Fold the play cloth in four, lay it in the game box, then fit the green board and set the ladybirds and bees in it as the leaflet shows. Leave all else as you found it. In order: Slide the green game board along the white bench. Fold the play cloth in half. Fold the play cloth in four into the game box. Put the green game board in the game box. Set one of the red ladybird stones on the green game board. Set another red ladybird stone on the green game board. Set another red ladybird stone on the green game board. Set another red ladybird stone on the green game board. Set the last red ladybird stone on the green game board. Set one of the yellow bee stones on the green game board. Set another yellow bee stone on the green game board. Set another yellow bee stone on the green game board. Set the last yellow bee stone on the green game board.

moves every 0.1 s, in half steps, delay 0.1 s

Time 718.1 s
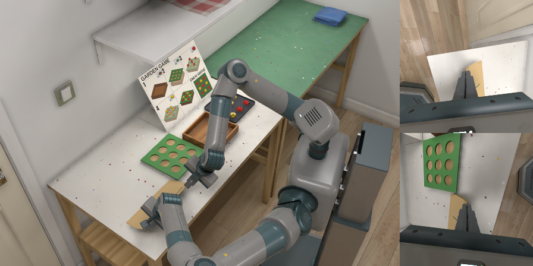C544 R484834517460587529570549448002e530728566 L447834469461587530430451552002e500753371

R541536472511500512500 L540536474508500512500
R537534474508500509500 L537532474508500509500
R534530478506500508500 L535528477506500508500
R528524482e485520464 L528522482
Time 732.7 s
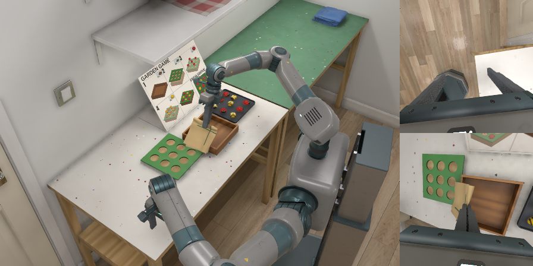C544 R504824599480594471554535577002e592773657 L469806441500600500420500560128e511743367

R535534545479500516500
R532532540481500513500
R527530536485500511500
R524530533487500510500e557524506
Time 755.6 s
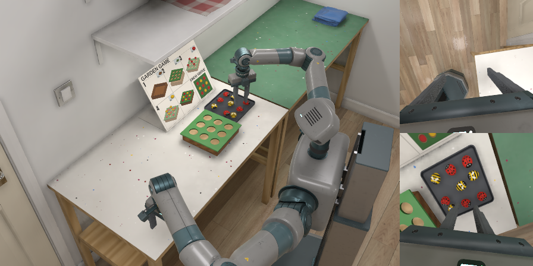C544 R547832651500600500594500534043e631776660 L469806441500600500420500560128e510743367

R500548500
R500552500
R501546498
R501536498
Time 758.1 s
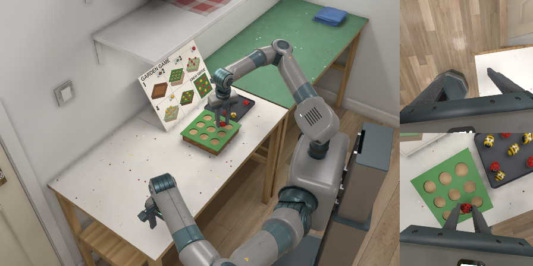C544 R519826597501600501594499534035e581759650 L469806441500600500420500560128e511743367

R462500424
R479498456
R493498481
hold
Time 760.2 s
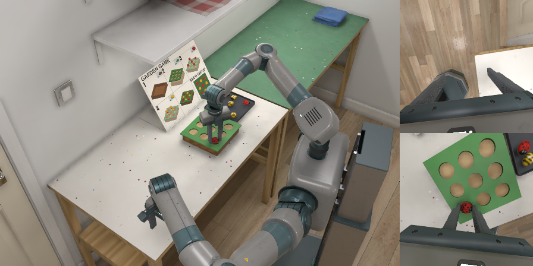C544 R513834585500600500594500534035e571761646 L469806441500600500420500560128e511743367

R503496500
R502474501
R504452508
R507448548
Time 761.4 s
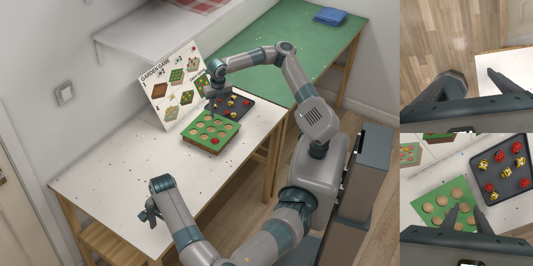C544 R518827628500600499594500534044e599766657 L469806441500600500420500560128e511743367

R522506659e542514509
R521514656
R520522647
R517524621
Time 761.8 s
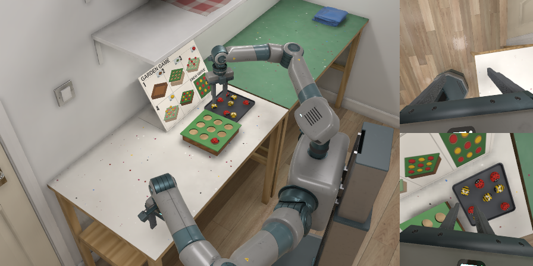C544 R521828656500600499594500534044e606770659 L469806441500600500420500560128e511743367

R512520588
R507512548
R503506521
hold
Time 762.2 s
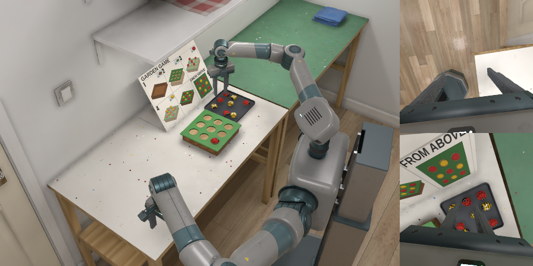C544 R523832670500600499594500534044e607772659 L469806442500600500420500560128e511743367

R500498500
hold
hold
hold
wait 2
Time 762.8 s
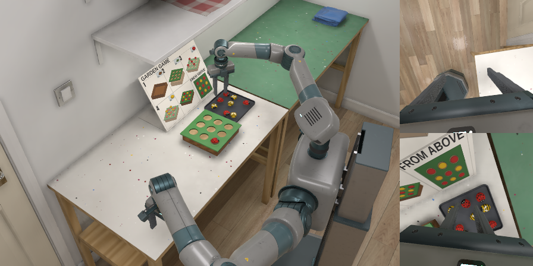C544 R523832671500600500594500534044e607772659 L469806441500600500420500560128e511743367

R500496497
R498496496
hold
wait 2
R503516497
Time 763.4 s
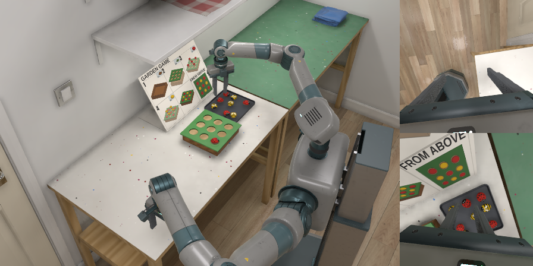C544 R522832670500600500594500534044e607771659 L469806441500600500420500560128e511743367

R501532496
R501548496
R501554498
R501548498
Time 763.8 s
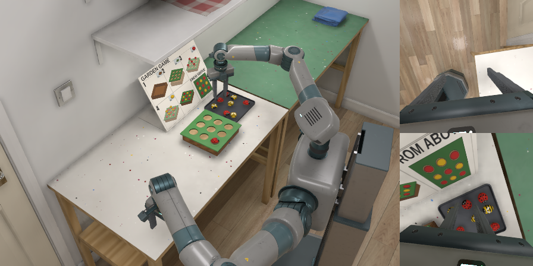C544 R522839670500600500594500534044e607774659 L469806441500600500420500560128e511743367

R501536498
R501518498
R501506498500500500481
hold
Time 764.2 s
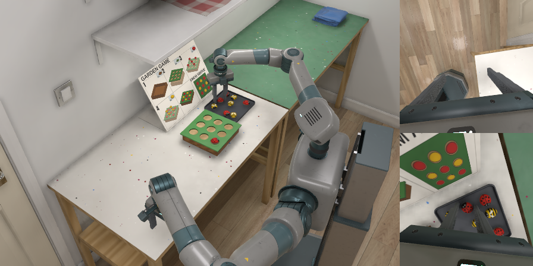C544 R522844670500600500594500534036e607776660 L469806441500600500420500560128e511743367

hold
hold
R503494500
R503474500
R500448497e495474496
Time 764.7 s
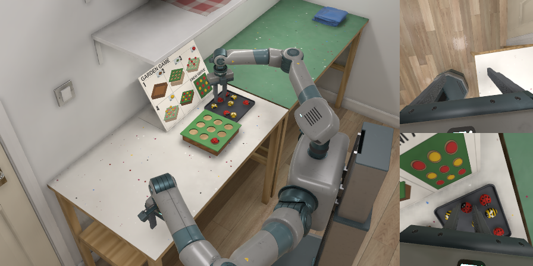C544 R522843670500600500594500534034e607776660 L469806441500600500420500560128e511743367

R493412484
R483392465
R465412427
R448450394
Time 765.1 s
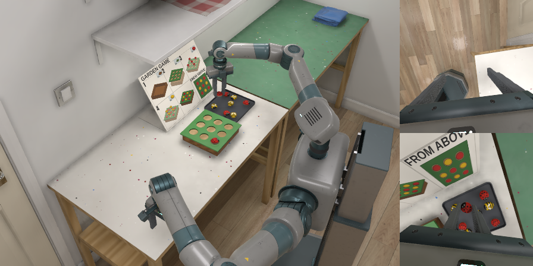C544 R520829666500600500594500534034e606771659 L469806441500600500420500560128e511743367

R436482371
R431494361e419478479
R430498359e417476475
R430498359
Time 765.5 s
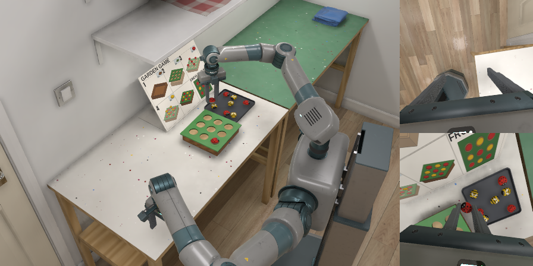C544 R508826642501600500594499534034e591765655 L469806441500600500420500560128e511743367

R432500360
R431500361
R432500363
R435500368e402484449
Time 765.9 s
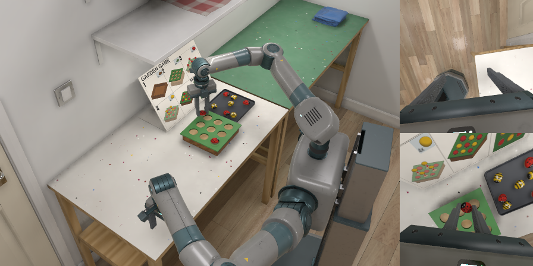C544 R496826617501600500594499534034e575762648 L469806441500600500420500560128e511743367

R449500392
R463498422
R481498458
hold
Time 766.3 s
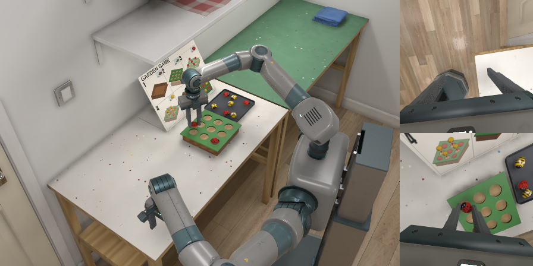C544 R488826602501600500594499534034e564760641 L469806441500600500420500560128e511743367

hold
hold
hold
hold
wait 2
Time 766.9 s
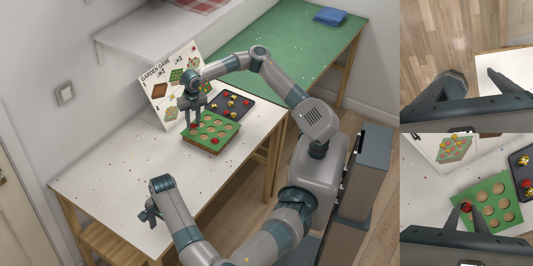C544 R488826601500600500594500534034e563760641 L469806441500600500420500560128e511743367

hold
R503500503
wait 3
R504516498
R504534498
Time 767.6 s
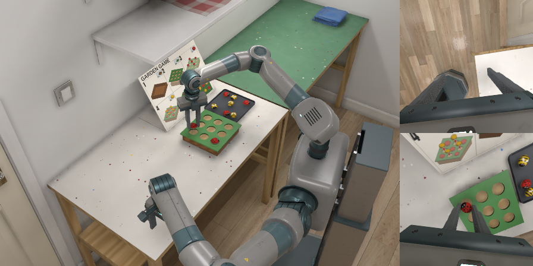C544 R488827602500600500594500534034e563761642 L469806441500600500420500560128e511743367

R504542498
R503538500
R503524500
R503510500500500500510
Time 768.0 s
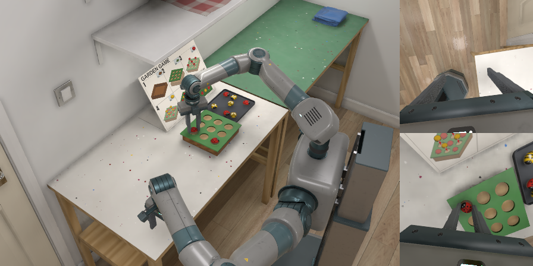C544 R488834601500600500594500534034e563764642 L469806441500600500420500560128e511743367

R503502500502500501508
R503494500
R502472501
R508450506500498500500
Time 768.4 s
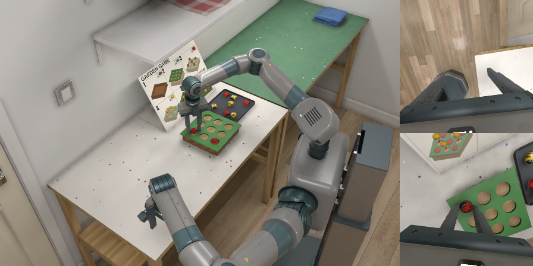C544 R489833601500600500594500534042e563764642 L469806441500600500420500560128e511743367

R536450535500484500500e540480518
R570464569500468500500e580492541
R600484599498456499500e613510558
R614496610498450499497e623522558
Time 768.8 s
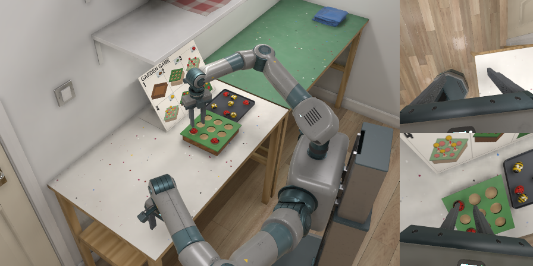C544 R498826611500600500588500548042e575762648 L469806441500600500420500560128e511743367

R617506613498448499500e631530555
R617510613500450500500e633532546
R614516610500458500500
R608522605501470498500
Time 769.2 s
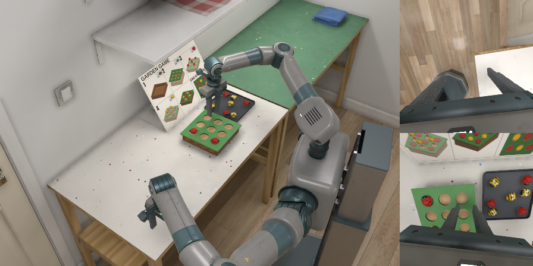C544 R517828631499600499570501572039e598767657 L469806441500600500420500560128e511743367

R590524586501482498500
R565522562
R537514534
R517506514
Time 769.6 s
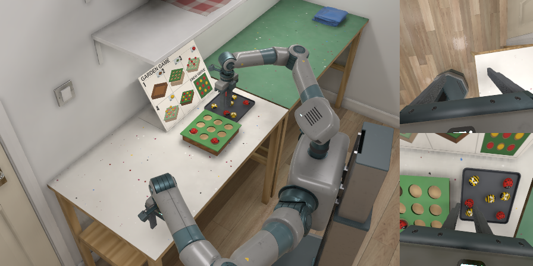C544 R529832643499600500564501577039e613773660 L469806441500600500420500560128e511743367

hold
hold
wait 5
R500498497
hold
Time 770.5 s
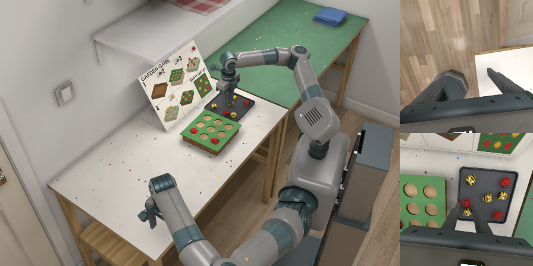C544 R530832644500600500564500577039e613773660 L469806441500600500420500560128e511743367

hold
hold
hold
R500520500
R502540501
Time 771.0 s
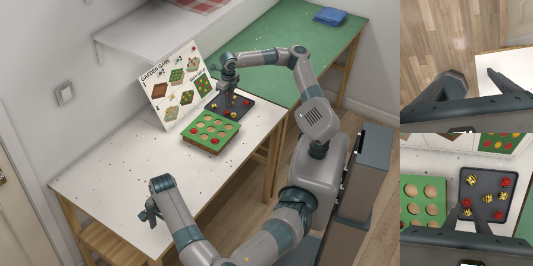C544 R530833643500600500564500577039e613773660 L469806441500600500420500560128e511743367

R502554501
R503552503
R505534504
R509518508
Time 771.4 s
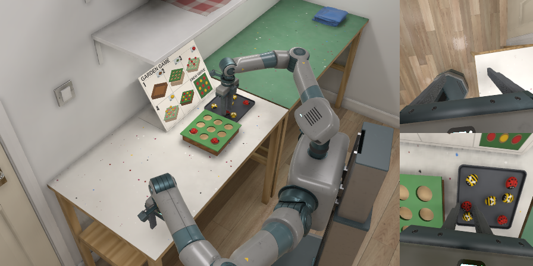C544 R530841644500600500564500577039e613776660 L469806441500600500420500560128e511743367

R508510506
R506510505e503498500
hold
R500502500500500500486
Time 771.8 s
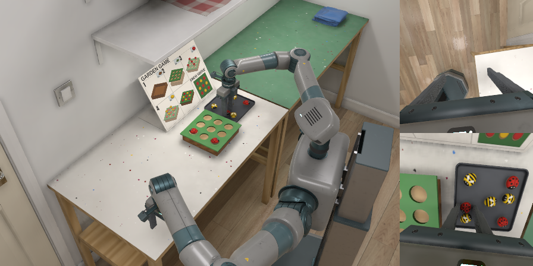C544 R531843645500600500564500577039e614777660 L469806441500600500420500560128e511743367

R501500498
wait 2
R503496500
R503478500500500500490
R501452498
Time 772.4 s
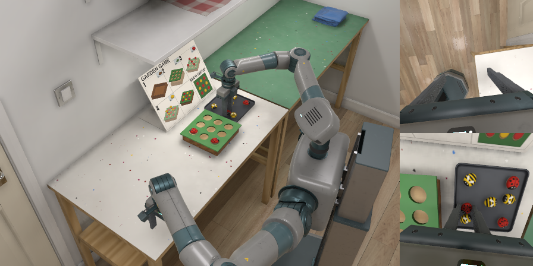C544 R531843645500600500564500577032e615776660 L469806441500600500420500560128e511743367

R495416488
R486396473
R467412439e444456489
R449446405e421458486
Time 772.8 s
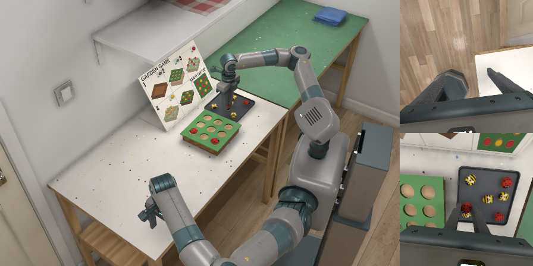C544 R530832643500600500564500577032e613773660 L469806442500600500420500560128e511743367

R435478381e399464481
R430492371e390472476
R432500373e391476472
R438500381
